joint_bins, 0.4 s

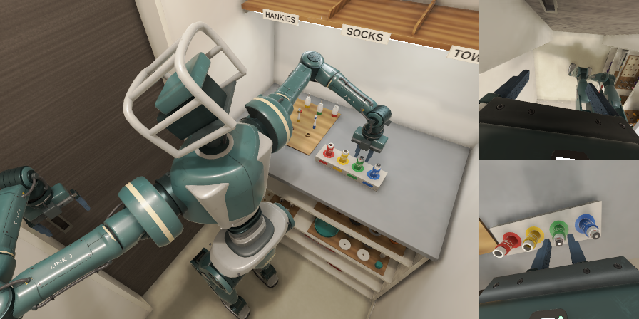R joints 112 73 84 109 -91 -73 -98, -171 -540 106, -1 0 -100, -99 -11 1, 32. L joints 24 103 -14 123 -74 92 -151, 311 402 251, 0 0 -100, 0 -100 0, 110. Torso joints 397. Base. Camera -375 241 943, 51 -40 -76, -69 -72 -9

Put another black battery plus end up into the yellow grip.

124 114 120 138 122 117 133 75 127 128 129 128 128 128 128 255 128 128 128 128
